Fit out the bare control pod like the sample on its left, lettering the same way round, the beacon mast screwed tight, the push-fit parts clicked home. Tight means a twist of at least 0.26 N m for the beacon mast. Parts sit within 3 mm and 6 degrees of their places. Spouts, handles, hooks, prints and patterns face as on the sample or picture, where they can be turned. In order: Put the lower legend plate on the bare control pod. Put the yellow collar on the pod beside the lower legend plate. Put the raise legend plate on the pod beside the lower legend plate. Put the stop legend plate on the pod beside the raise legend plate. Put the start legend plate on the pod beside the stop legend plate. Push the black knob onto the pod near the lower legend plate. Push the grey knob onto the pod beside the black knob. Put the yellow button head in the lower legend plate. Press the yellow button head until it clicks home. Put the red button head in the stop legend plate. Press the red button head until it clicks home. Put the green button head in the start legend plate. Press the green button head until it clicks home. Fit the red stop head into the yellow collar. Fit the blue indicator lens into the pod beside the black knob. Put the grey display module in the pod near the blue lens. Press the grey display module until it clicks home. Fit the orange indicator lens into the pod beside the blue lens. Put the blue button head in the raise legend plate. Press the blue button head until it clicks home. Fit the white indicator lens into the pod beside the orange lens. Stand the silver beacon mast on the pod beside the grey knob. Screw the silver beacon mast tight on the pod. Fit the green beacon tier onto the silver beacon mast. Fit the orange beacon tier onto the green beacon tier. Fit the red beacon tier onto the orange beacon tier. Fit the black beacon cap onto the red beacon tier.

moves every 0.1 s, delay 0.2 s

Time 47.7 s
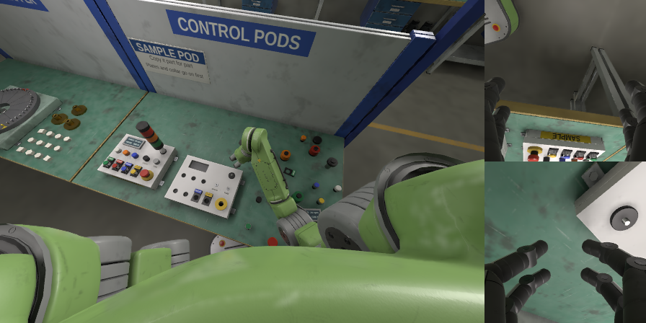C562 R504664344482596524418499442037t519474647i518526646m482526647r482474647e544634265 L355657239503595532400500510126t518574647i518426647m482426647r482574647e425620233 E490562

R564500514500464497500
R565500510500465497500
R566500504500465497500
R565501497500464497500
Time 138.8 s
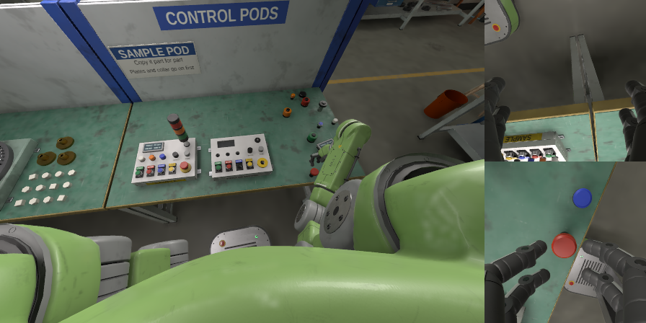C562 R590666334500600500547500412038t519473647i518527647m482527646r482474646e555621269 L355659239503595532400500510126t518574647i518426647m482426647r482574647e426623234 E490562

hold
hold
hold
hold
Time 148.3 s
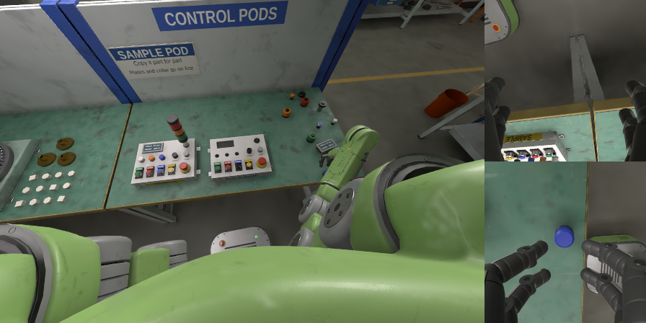C562 R603674335500600500514500401036t518474646i518526646m482526646r482474646e559623273 L355660239503595532400500510126t518574647i518426647m482426647r482574647e425623233 E490562

R500520499
R500517499500500499500
R501510500
R500504500
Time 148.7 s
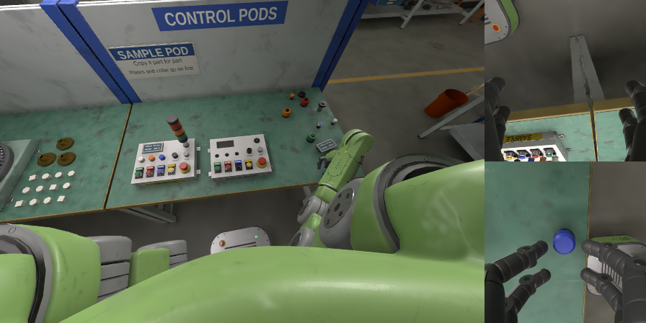C562 R603680335500600500514500401036t518474646i518526646m482526646r482474646e559625272 L355660239503595532400500510126t518574647i518426647m482426647r482574647e425623233 E490562

hold
R500500499
Rt500502500i500498500m500498500r500503500
Rt500508500i500492500m500492500r500508500
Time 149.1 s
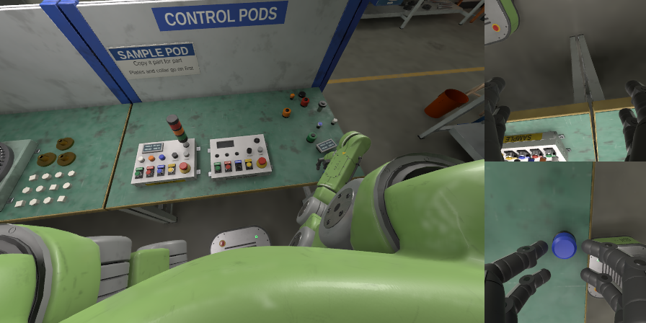C562 R603682335501600500514500401036t518474646i518526646m482526646r482474646e559626272 L355660239503595532400500510126t518574647i518426647m482426647r482574647e425623233 E490562

Rt500511500i500489500m500489500r500511500
Rt500508498i500488497m500489497r500512497
Rt500518492i500472487m500473488r500527487
Rt500529484i500458474m500463476r500537476
R499498500t500531482i500457472m500468478r500532478
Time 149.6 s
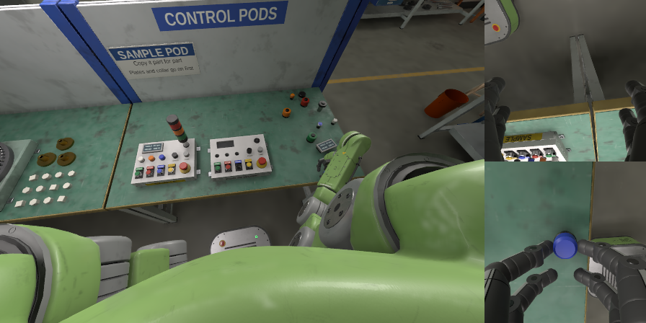C562 R603682335501600500514500401022t518481647i518520647m482516646r482485646e559626272 L355660239503595532400500510126t518574647i518426647m482426647r482574647e425623233 E490562

R494488502t500532482i500456472m500470480r500529480
R486478506m500471481r500529481
R469473513t500531483
R453474520m500471480
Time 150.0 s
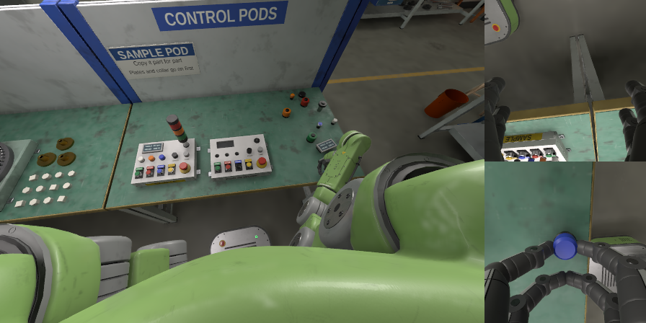C562 R602680335501600500514500401019t518483645i518518646m482505641r482496640e558626272 L355660239503595532400500510126t518574647i518426647m482426647r482574647e425623233 E490562

R443479525
R439485526t500530484i500457473m500472481r500528481
R437489526
R437491525i500458474m500472482r500527482
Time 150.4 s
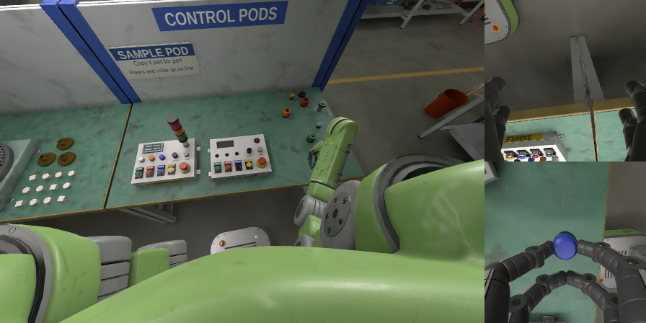C562 R584670343501600500514500401019t518483645i518518646m482505641r482496641e555623273 L355660239503595532400500510126t518574647i518426647m482426647r482574647e425623233 E490562

R436492523
R435491520t500529485i500458475r500526483
R433491516
R432491513i500459475m500473482
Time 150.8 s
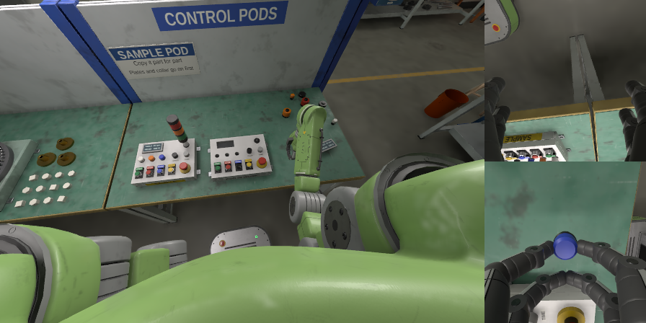C562 R558666353502600500514499401019t518483645i518518646m482505641r482496641e550622279 L355660239503595532400500510126t518574647i518426647m482426647r482574647e425623233 E490562

R432491509
R432490505t500528485i500459476m500474483
R432491502
R433494500
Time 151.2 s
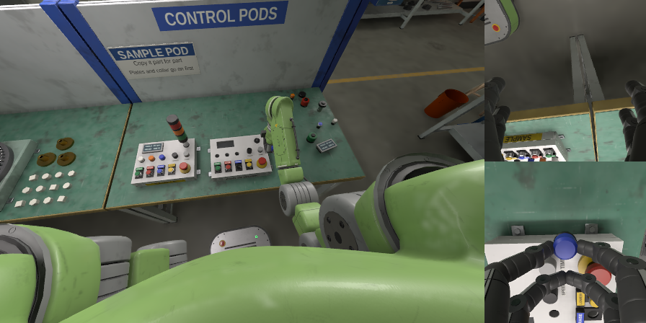C562 R530662358502600500514499401019t518483645i518518646m482505641r482496641e543620285 L355660239503595532400500510126t518574647i518426647m482426647r482574647e425623233 E490562

R434501500
R439508499
R456516499
R476520499
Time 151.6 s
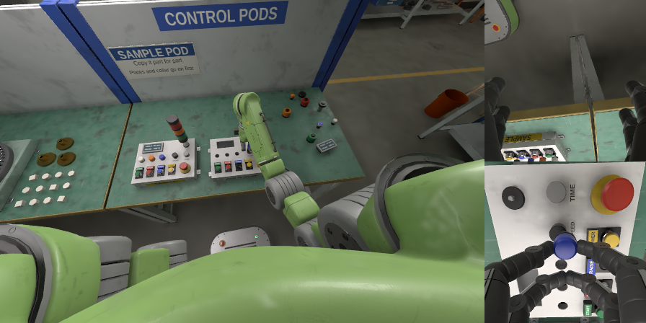C562 R502660359502600500514499401019t518483645i518518646m482505641r482496641e532618291 L355660239503595532400500510126t518574647i518426647m482426647r482574647e425623233 E490562

R492514500
R499505500
hold
hold
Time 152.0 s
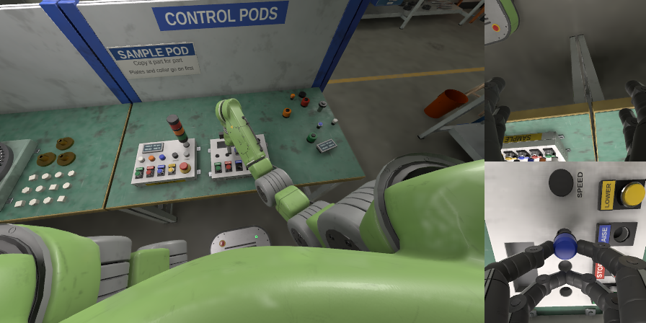C562 R490667358501600499514499401019t518483645i518518646m482505641r482496641e527620293 L355660238503595532400500510126t518574647i518426647m482426647r482574647e426623233 E490562

R501505499501500501500
R501509499
R502510499500500501500
R502507500
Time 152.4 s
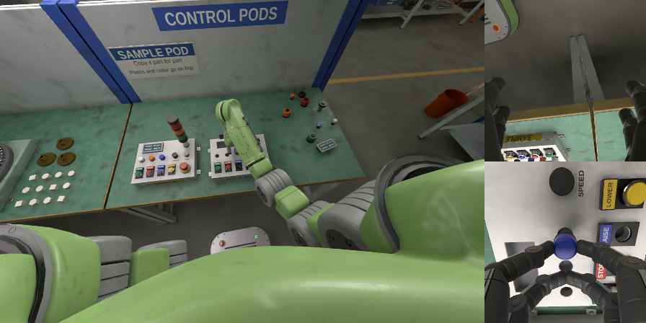C562 R489668359500600500514500401019t518483645i518518646m482505641r482496641e527621293 L355660238503595532400500510126t518574647i518426647m482426647r482574647e425623233 E490562

R502506499
R501504499
R501503499
hold
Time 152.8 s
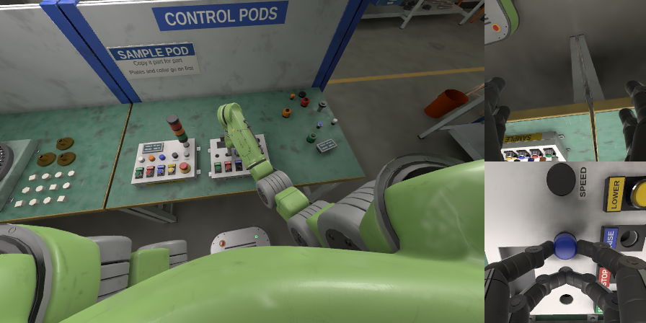C562 R489672358500600500514500401019t518483645i518518646m482505641r482496641e528623292 L355660238503595532400500510126t518574647i518426647m482426647r482574647e425623233 E490562

hold
hold
R501506499
R502512499
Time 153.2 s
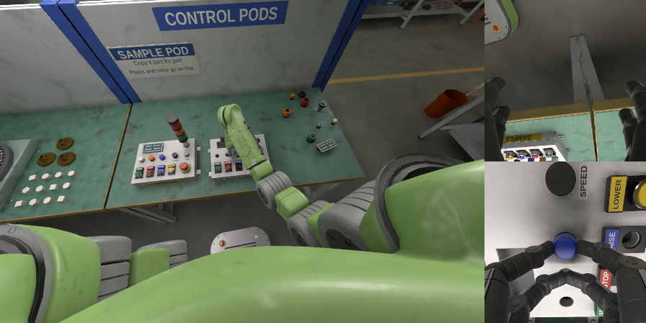C562 R489673358500600500514500401019t518483645i518518646m482505641r482496641e528623292 L355660238503595532400500510126t518574647i518426647m482426647r482574647e425623233 E490562

R502515498499500500500
R503517497498501499500
R504520497t500529485i500458475m500472482r500527482
R504523497t500530484i500457474m500471480r500528481
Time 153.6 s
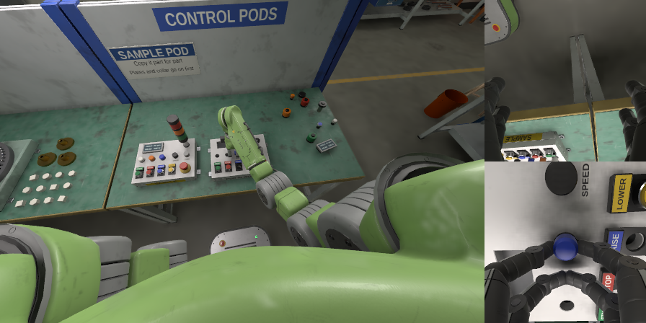C562 R489675360500600501513501401019t518483645i518518645m482505641r482496641e527624293 L355660239503595533400500510126t518574647i518426647m482426647r482574647e425623234 E490562

Rt500531483i500456473m500470479r500529479
R504521496r500530479
hold
hold
R503511497t500516493i500474490m500483491r500516491
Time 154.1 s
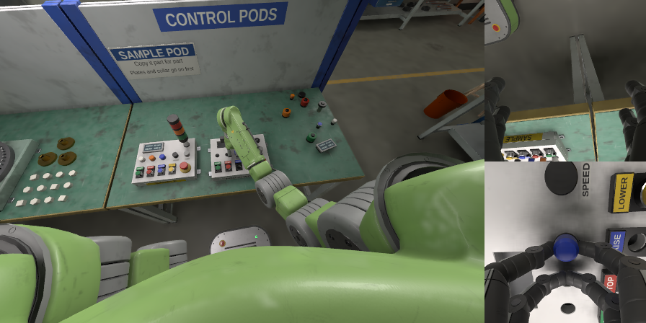C562 R489675360501600501513501401018t518484644i518519644m482505641r482496641e527624295 L355660239503594533400500510126t518574647i518426647m482426647r482574647e425623235 E490562

R502503498499500502500t500499500i500499501m500499500r500501500
R501502499i500501500m500501500r500499500
R501501499t500499500i500501500m500501500r500499500
Rt500499500i500501500m500501499r500499499
R502497498t500498500i500501500m500502500r500498500
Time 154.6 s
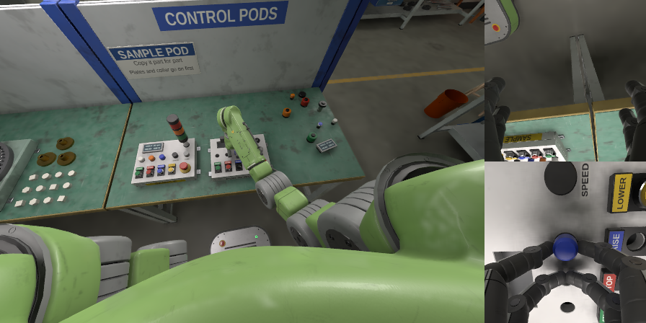C562 R489675359501600501513501401022t518482644i518520645m482507643r482494642e527624293 L355660239503595532400500510126t518574647i518426647m482426647r482574647e425623233 E490562

R507488499t500490501i500509501m500515502r500485502
R514478501t500481502i500516501m500523504r500476504
R531475503500505501500t500479501i500518501m500526503r500473503
R549477505500512500500t500488501i500512501m500519502r500481502
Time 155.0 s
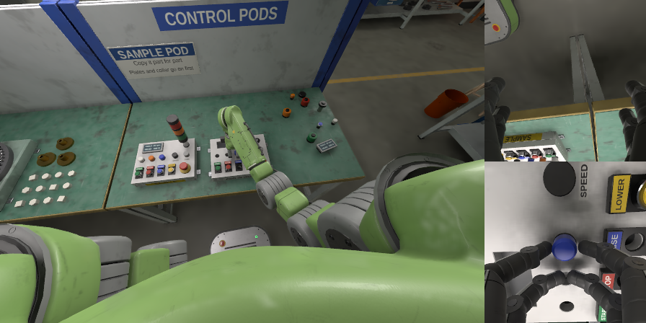C562 R490673359500600500513500401030t518478645i518523645m482512643r482489642e528624292 L355660239503595532400500510126t518574647i518426647m482426647r482574647e425623233 E490562

R559484507499525500500t500497500i500505500r500489501
R561490508499536500500i500501500
R561496508499543500500m500502500
R561499507499545499500r500498500
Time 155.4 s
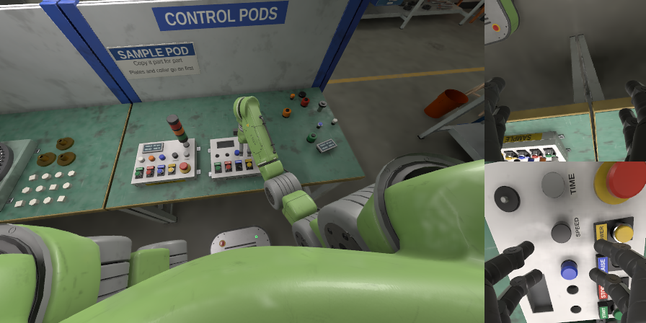C562 R507664361499600501495501400065t518459646i518540646m482537646r482463646e535622291 L355660239503595532400500510126t518574647i518426647m482426647r482574647e425623233 E490562

R560501507500546499500m500501500
R559501507500546499500
R559501507500546500500
R560501507500546500500
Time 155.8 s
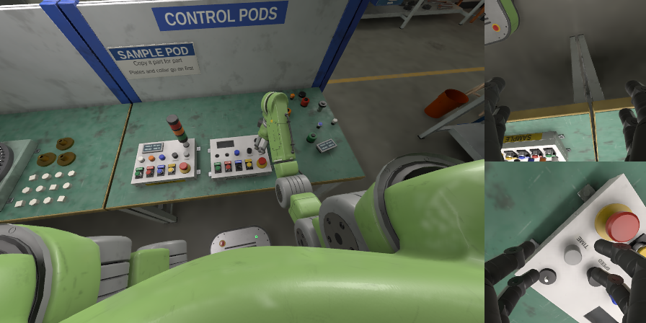C562 R532664364499600500437500422064t518460646i518540646m482539646r482461646e543624291 L355660239503595532400500510126t518574647i518426647m482426647r482574647e425623233 E490562

R560502508499545499500
R559502508499545499500
R559502507500545499500
R559502507500546500500
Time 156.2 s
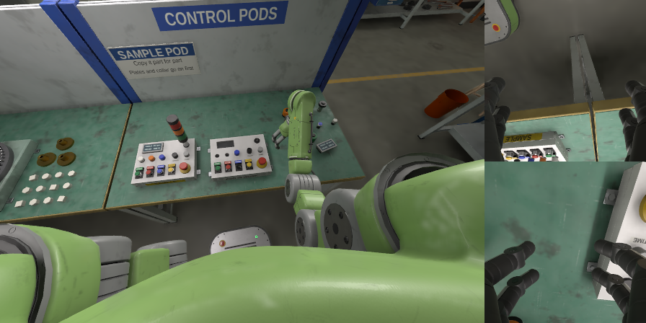C562 R556664368499600500402499478064t518460646i518540646m482539646r482460646e551625295 L355660239503595532400500510126t518574647i518426647m482426647r482574647e425623233 E490562

R559502507500546500500
R559502507500546499500
R559503507500545499500
R559505507500543499500
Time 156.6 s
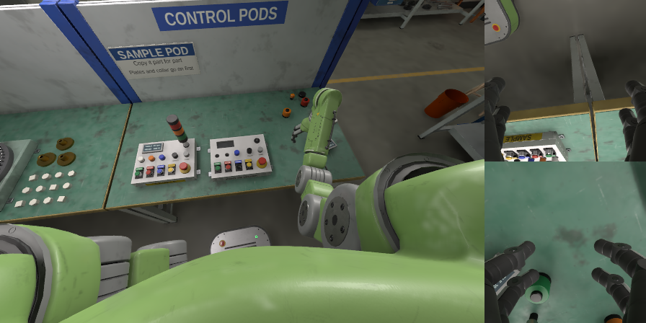C562 R580665371498600500409499543064t518460646i518540646m482539646r482460646e561624301 L355660238503595532400500510126t518574647i518426647m482426647r482574647e425623233 E490562

R559508507501534499500
R556512506501524499500
R542515505501512499500
R526515503501504499500
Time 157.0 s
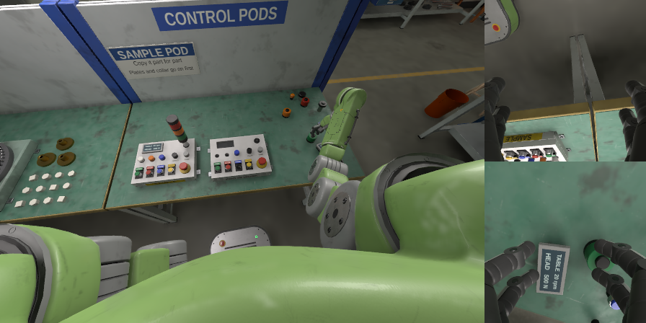C562 R605668375499600500449500586064t518460646i518540646m482539646r482460646e572619307 L355660238503595532400500510126t518574647i518426647m482426647r482574647e425623233 E490562

R511510501
hold
hold
hold
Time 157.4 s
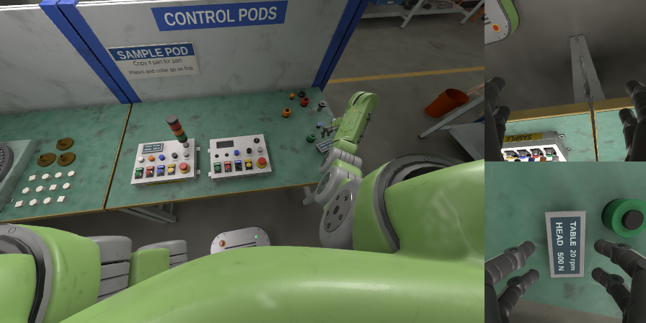C562 R617674376499600500459500591064t518460646i518540646m482539646r482460646e579615310 L354659238503595532400500510126t518574647i518426647m482426647r482574647e424623233 E490562

hold
hold
R499511499
R499521500
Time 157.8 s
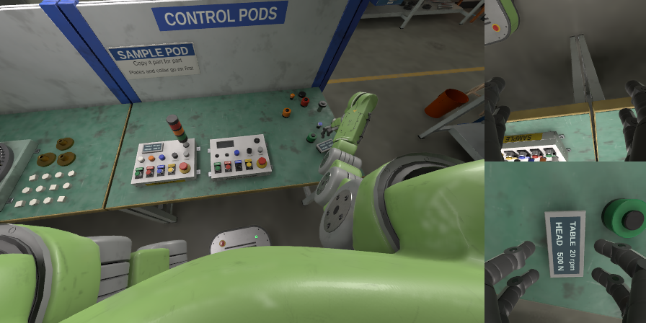C562 R618674377500600500458500591064t518460646i518540646m482539646r482460646e579615310 L355660238503595532400500510126t518574647i518426647m482426647r482574647e425623233 E490562

R499525500499500500500
R499521500
R499513499
hold
